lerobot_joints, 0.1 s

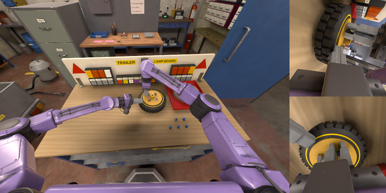R joints 83 6 105 57 -62 -120 4, 603 -18 74, 0 1 -100, 100 -7 0, 16. L joints 79 52 82 108 -50 -13 42, 542 21 67, 37 -86 -36, 14 -33 93, 0. Torso joints 735. Base. Head -1 48. Camera 129 0 569, 67 -1 -74, -1 -100 0
{"right_j1.pos": 83.2, "right_j2.pos": 6.4, "right_j3.pos": 104.9, "right_j4.pos": 56.7, "right_j5.pos": -62.3, "right_j6.pos": -120.4, "right_j7.pos": 3.5, "right_grip.pos": 17, "left_j1.pos": 78.6, "left_j2.pos": 52.0, "left_j3.pos": 82.3, "left_j4.pos": 107.7, "left_j5.pos": -50.0, "left_j6.pos": -13.1, "left_j7.pos": 41.8, "left_grip.pos": 0, "t1.pos": 734.7, "forward.pos": 0.0, "left.pos": 0.0, "turn_left.pos": 0.0, "pan.pos": -0.8, "tilt.pos": 48.1}

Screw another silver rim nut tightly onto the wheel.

{"right_j1.pos": 85.9, "right_j2.pos": 6.1, "right_j3.pos": 100.1, "right_j4.pos": 54.4, "right_j5.pos": -59.2, "right_j6.pos": -117.8, "right_j7.pos": 37.5, "right_grip.pos": 0, "left_j1.pos": 79.9, "left_j2.pos": 52.1, "left_j3.pos": 80.5, "left_j4.pos": 107.6, "left_j5.pos": -50.7, "left_j6.pos": -13.2, "left_j7.pos": 43.1, "left_grip.pos": 0, "t1.pos": 733.8, "forward.pos": 0.0, "left.pos": 0.0, "turn_left.pos": 0.0, "pan.pos": -0.8, "tilt.pos": 48.0}
